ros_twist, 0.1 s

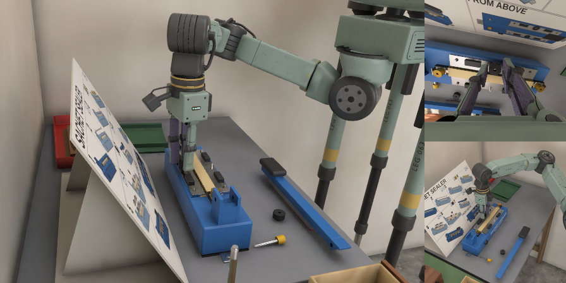R 675 -14 855, -1 0 -100, -1 -100 0, 29. Base. Camera 986 619 1201, -47 -79 -40, -87 48 7

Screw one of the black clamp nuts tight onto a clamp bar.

twist: {linear: {x: 0.000, y: 0.000, z: -0.003}, angular: {x: 0.04, y: 0.01, z: 2.09}}
gripper: {position: 0.029}
cmd_vel: {linear: {x: 0.000, y: 0.000}, angular: {z: 0.00}}
